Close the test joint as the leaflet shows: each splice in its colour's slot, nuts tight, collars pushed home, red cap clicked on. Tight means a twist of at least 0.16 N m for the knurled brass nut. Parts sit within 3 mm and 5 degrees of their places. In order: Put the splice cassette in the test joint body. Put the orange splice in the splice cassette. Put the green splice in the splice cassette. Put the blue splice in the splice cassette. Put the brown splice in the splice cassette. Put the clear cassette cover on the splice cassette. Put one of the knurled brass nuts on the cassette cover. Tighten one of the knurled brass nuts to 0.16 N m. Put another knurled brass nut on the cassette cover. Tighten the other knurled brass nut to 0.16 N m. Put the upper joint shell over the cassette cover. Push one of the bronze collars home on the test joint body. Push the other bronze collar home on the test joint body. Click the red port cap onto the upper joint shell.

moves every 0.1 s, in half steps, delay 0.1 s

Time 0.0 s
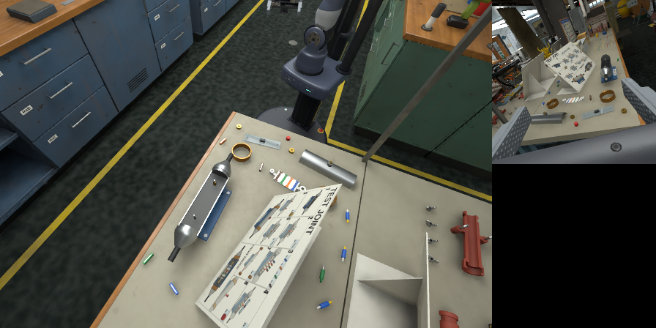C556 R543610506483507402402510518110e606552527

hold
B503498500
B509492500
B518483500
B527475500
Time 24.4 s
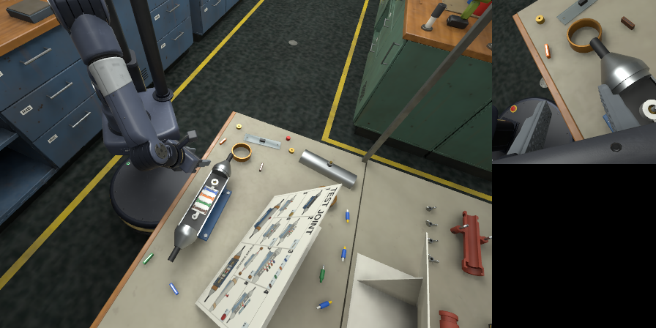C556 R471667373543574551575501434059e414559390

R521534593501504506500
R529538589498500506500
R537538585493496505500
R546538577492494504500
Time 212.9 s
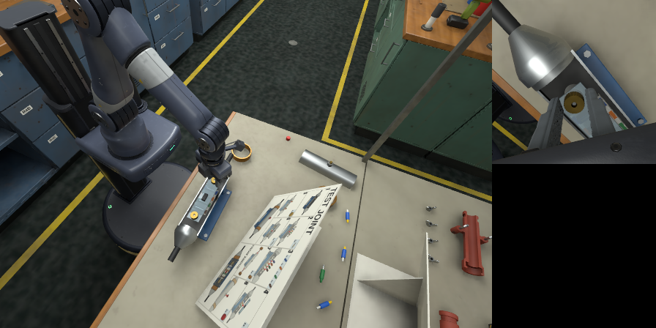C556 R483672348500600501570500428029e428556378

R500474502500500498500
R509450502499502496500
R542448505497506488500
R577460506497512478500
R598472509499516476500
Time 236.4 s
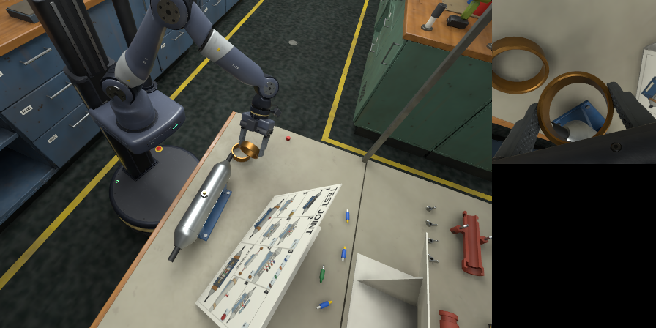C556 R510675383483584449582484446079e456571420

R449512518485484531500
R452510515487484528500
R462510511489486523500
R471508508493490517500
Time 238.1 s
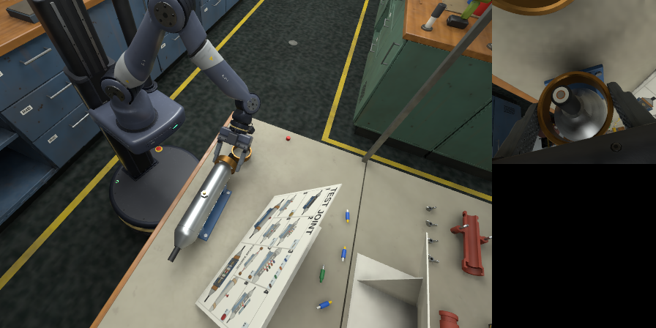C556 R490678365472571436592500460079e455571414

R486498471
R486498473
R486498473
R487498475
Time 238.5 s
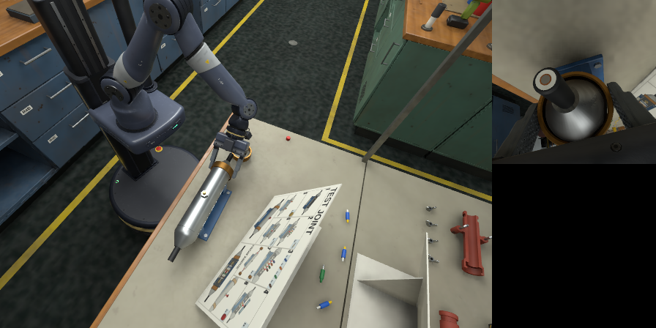C556 R488678359472571436592500460079e453570411

R490498484
hold
hold
R496500495500500500514
hold
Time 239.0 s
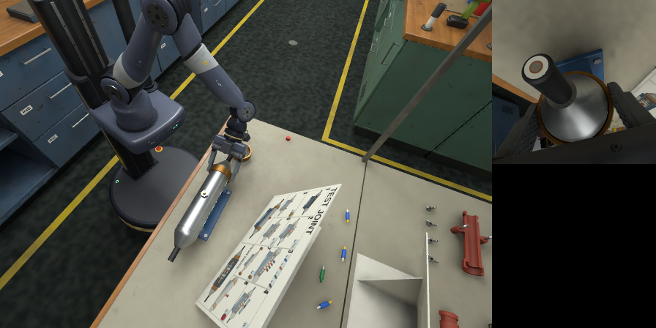C556 R487678358472571436592500460079e453570410

hold
hold
hold
hold
R507480519
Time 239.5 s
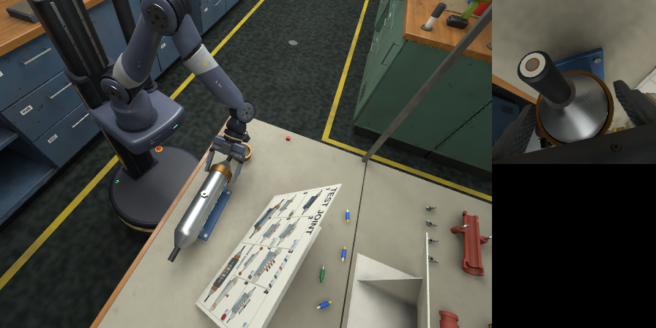C556 R487678357472571436592500460093e453570409

R514460535
R520450544
R515454543
R499460540502490506500
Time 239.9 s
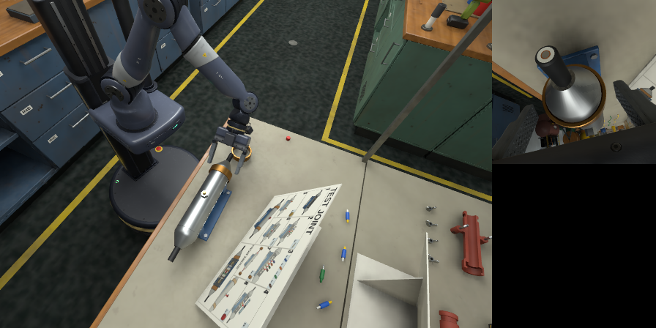C556 R490670364472571436592500461093e449566415

R480466534505480513500
R466474531506474517500
R463480532507472519500
R463484532507470521500
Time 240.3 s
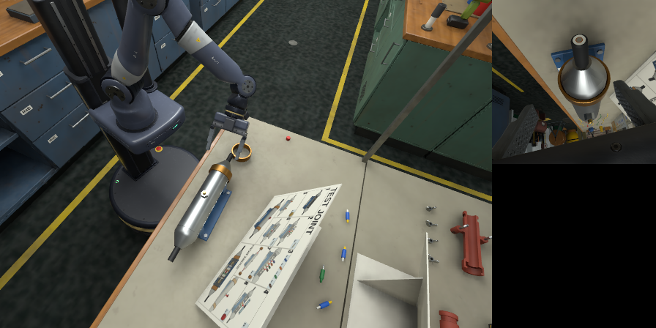C556 R486664372476571434596510475093e441561420

R463488532507470521500
R463490532505470520500
R461492533505470520500
R463494532505470521500
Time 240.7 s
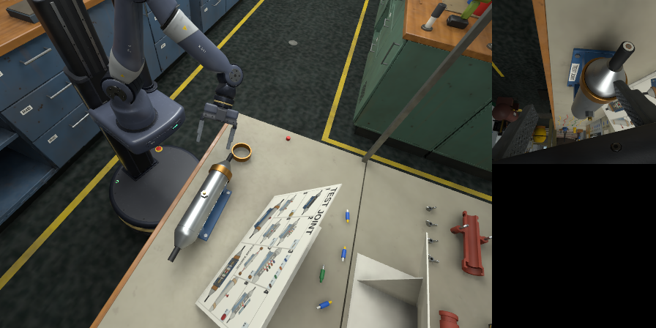C556 R478661379481570431597526499093e432557424

R464494530505470521500
R466496531505470520500
R466498531505470520500
R466500529503468520500
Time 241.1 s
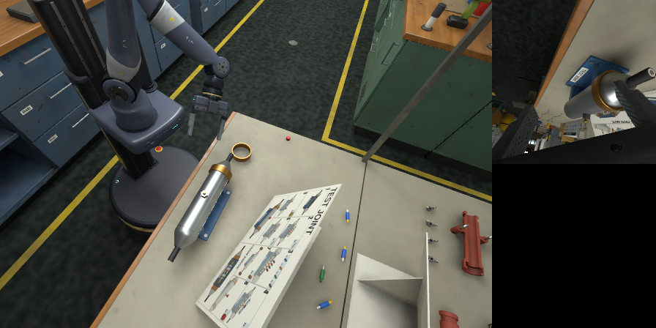C556 R470660386486570430589540522093e424554427

R468500528503468520500
R469500528502470518500
R469502528502470518500
R471506525501470521500
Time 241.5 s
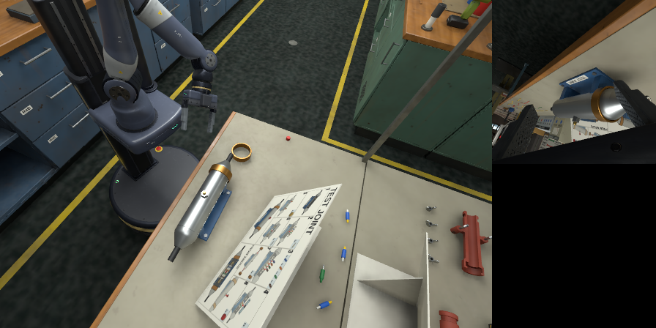C556 R463660393493569428574552543093e416552429

R474508522500472519500
R479508518502476516500
R484506514500482513500
R492502507500492506500
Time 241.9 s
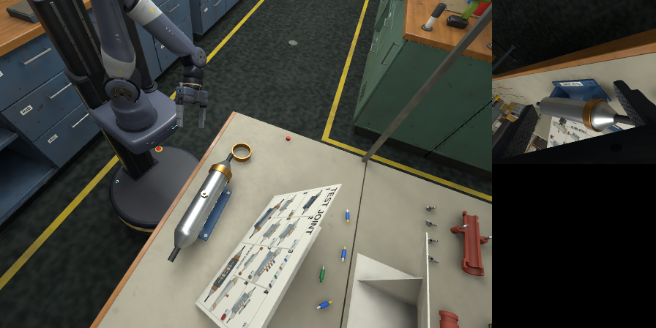C556 R458662397499569427557560556093e413552430

R498500501501498502500
R499500498
hold
B500499500
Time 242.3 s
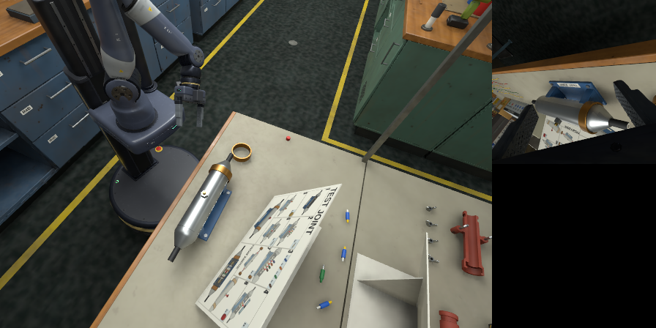C556 R457662398499569427554561557093e413552430

B502492500
B505479500
B509465500
B512454500
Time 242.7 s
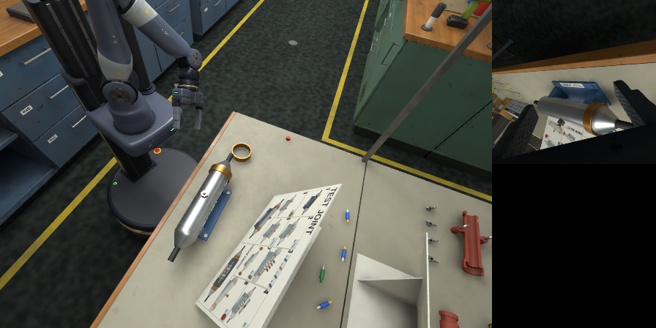C556 R454662390499569427554562557093e409552422

B514447500
B515444500
B514446500
B512453500
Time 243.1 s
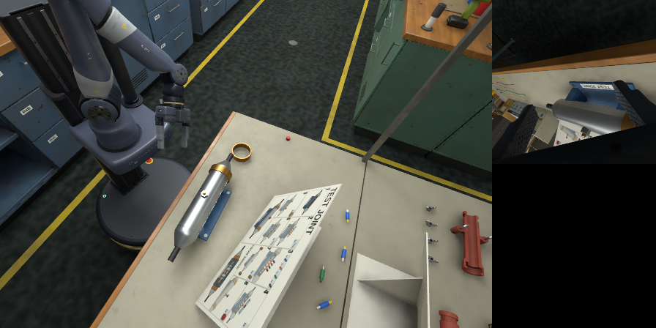C556 R444662367499569427554561557093e400552400

B509463500
B506476500
hold
hold
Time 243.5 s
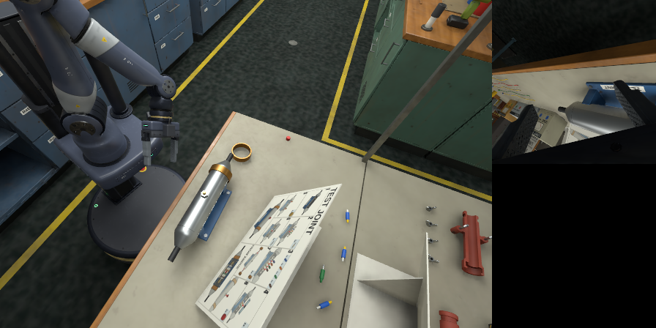C556 R439662357499569428554561558093e395552389

hold
hold
hold
hold
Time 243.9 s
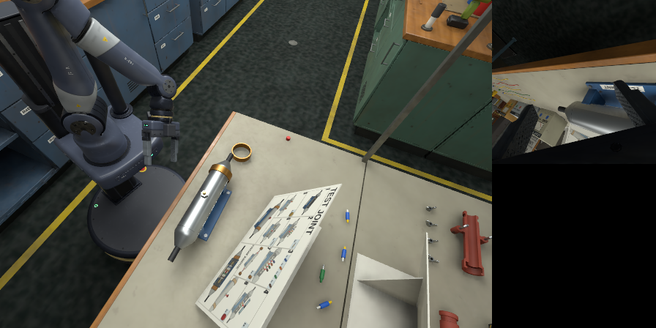C556 R440662357499569427554561557093e395552389

R501500502500498500500
R514498514500490500500
R528494526501482502500
R531494529501476508500
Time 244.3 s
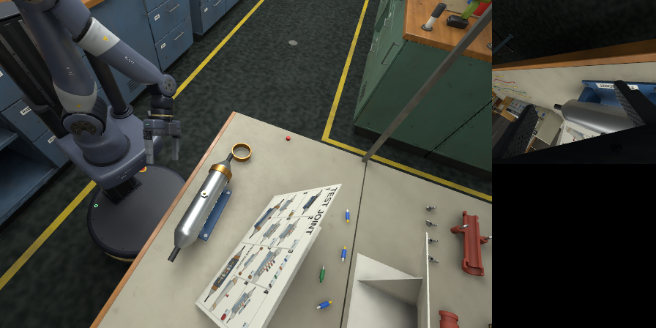C556 R443662361504569427550562561093e395552390

R528496524501470515500
R528498520502468516500
R528498520500468517500
R529498522498468518500
